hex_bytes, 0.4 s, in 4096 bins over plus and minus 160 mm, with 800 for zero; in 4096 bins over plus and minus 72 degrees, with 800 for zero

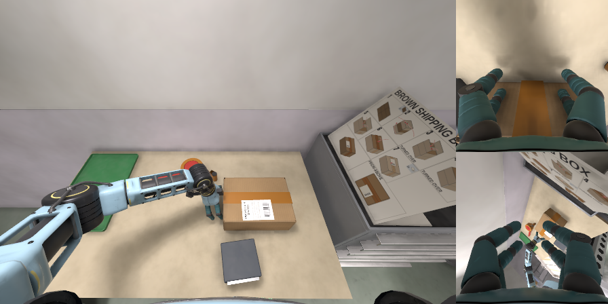R 552 234 279, -51 73 46, 26 64 -72, 32, tips 19 -24 131, 19 24 131, -19 24 131, -19 -24 131. L -46 685 291, 20 98 0, 0 0 100, 90, tips 19 53 131, 19 -53 131, -19 -53 131, -19 53 132. Base. Head 0 50. Camera 727, 0 76 65, 100 0 0

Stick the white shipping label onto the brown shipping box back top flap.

9658B070982E86E637B6880080080080080080080080080080080080087280078A800800800319800800800800800800800800800800800800800800800800800
